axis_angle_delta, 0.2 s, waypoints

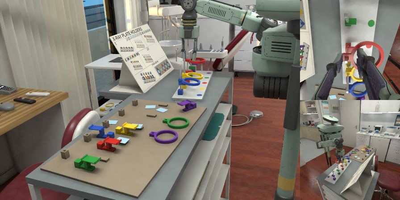R 705 -187 138, 3 1 -100, -89 -46 -3, 32. Base. Camera -137 894 468, 67 -64 -37, -71 -70 -7

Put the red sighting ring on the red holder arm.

position: 0.1 0.0 -2.8; rotation: 0.89 -0.14 -0.44 0.1; gripper: 2.5
base: 0.0 0.0 0.0
